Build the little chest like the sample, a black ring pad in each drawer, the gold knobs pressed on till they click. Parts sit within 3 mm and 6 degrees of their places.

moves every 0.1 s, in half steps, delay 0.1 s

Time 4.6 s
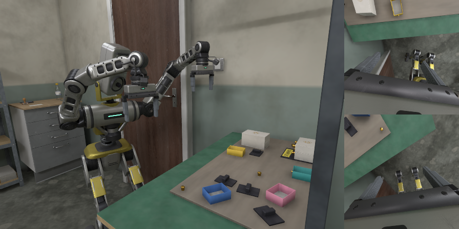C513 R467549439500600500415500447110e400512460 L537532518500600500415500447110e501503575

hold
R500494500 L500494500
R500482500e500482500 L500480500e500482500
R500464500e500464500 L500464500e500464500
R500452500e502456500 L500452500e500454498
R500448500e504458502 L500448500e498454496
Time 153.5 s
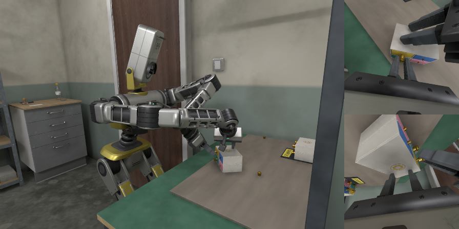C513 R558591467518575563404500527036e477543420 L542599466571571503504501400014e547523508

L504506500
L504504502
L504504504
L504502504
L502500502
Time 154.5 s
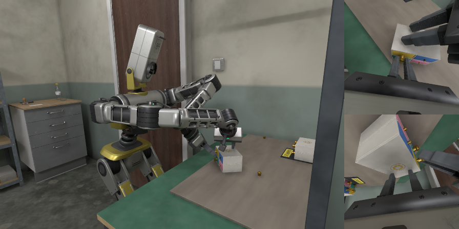C513 R558591467518575563404500527036e477543420 L543599466571571503504501400014e547523509

L504500496
L504502496
L504502498
L504502500500500500500
hold
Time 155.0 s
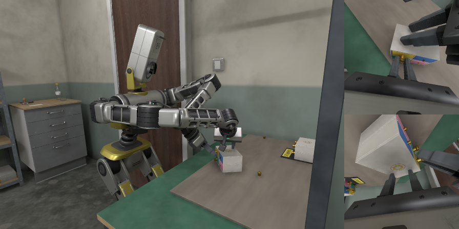C513 R558591467518575563404500527036e477543420 L543599466571571503504501400014e547522508

hold
hold
L504502498
L506502498
L506502500
L508502500
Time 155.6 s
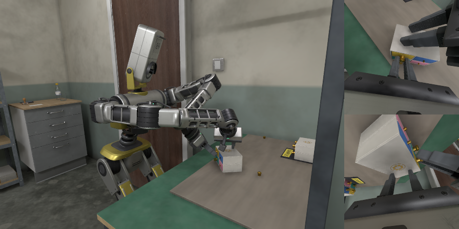C513 R558591467518575563404500527036e477543420 L544599466570571503504501400014e547522509

L510502500
L512500498
L514500498
L516500499
hold
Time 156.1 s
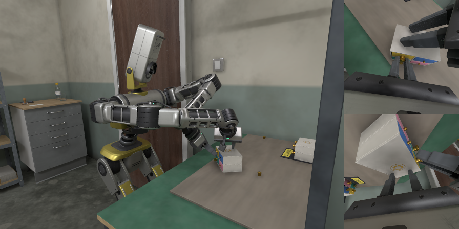C513 R558591467518575563404500527036e477543420 L544599466570572503504501400014e547522509

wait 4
L508500498500500500500
L502500500
L502500500500500500500
L502500500502500500516
hold
L500502498500500500500
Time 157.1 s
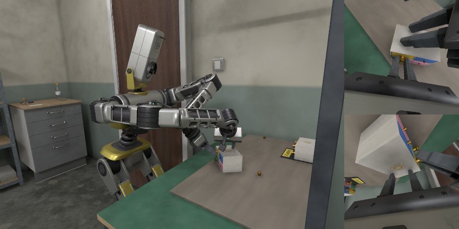C513 R558591467518575563404500527036e477543420 L544599466570572504503502400018e548522510

hold
hold
L502502500
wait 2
R498520500
R498508500
R498490498
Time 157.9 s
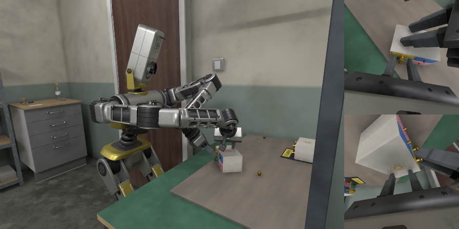C513 R558591467518576563404500527036e477543420 L544599466570572503503502400030e547522509

R496466496 L498498500
R486442486496500500500e488454490 L486494500
R473436471492500502500e475446479 L478484501498500502500
R454452450488500504500 L482458513488496506500
R438472434486500504500 L495432524476490509500
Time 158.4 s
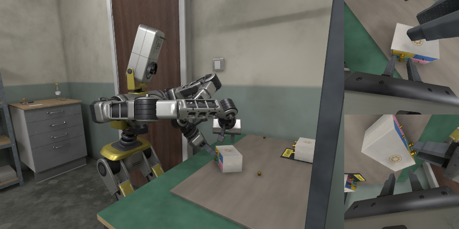C513 R555581463516578560404500527036e475535418 L541598466569572503503501400030e547521509

R428490426486500504500 L519418523461484517500e537454601
R428502426488500504500 L542418513451478524510e544468630
R434514432488500506500 L562428496443472534500e545496640
R444522440488500506500 L573444476439470542500e540524627
R463524461490500504500 L581464459440466546500e533542599
